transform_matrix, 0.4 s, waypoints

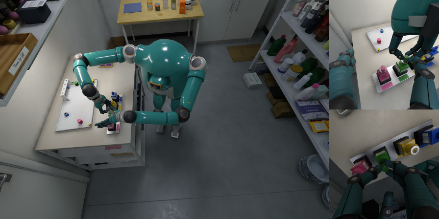R 409 -288 990, -10 1 -99, -99 -2 10, 5, tips 0 -13 146, 12 9 147, -12 10 147. L 480 -248 1034, -1 -88 -47, -100 5 -7, 126, tips 0 75 146, 12 -74 147, -12 -74 147. Base. Camera 793 305 1874, -48 -21 -85, -32 95 -5
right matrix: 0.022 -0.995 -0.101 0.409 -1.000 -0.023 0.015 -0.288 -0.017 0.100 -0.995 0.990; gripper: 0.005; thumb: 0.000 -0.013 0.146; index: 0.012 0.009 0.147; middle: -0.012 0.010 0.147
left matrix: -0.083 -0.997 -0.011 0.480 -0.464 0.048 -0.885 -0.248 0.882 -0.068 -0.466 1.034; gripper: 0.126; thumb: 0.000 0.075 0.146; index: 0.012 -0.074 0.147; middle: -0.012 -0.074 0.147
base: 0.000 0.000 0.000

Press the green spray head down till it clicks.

right matrix: 0.022 -0.995 -0.101 0.409 -1.000 -0.024 0.015 -0.288 -0.018 0.101 -0.995 0.990; gripper: 0.000; thumb: 0.000 -0.008 0.144; index: 0.012 0.006 0.146; middle: -0.012 0.006 0.146
left matrix: -0.081 -0.997 -0.005 0.480 -0.465 0.043 -0.884 -0.278 0.882 -0.069 -0.467 1.013
base: 0.000 0.000 -0.001
